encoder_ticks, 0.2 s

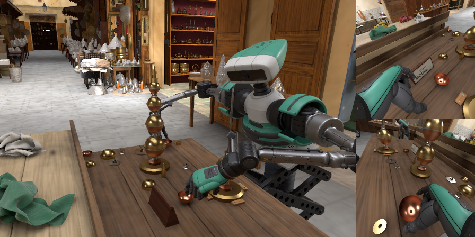R joints 114 96 -104 97 133 -72 -53, 434 -397 40, -32 27 -91, 64 77 0, 62, tips 15 -5 125, 15 99 126, 7 43 74, -10 40 66, -21 39 60. L joints 105 80 -83 111 105 -49 13, 561 232 112, -15 -39 -91, -94 35 0, 50, tips 15 -2 125, 15 -91 126, 7 -44 74, -10 -40 66, -21 -39 59. Torso joints 68. Base. Camera 950 877 578, -41 -87 -29, -91 42 2
3347,3137,861,3146,3567,1225,1442,62,15,-5,125,15,99,126,7,43,74,-10,40,66,-21,39,60,3248,2956,1098,3314,3240,1492,2196,50,15,-2,125,15,-91,126,7,-44,74,-10,-40,66,-21,-39,59,68,0,0,2048

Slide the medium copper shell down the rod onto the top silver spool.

3339,3141,855,3154,3567,1238,1435,62,15,-5,125,15,99,126,7,43,74,-10,40,66,-21,39,60,3248,2956,1098,3314,3240,1492,2196,50,15,-2,125,15,-92,126,7,-44,74,-10,-40,66,-22,-40,59,68,0,0,2048
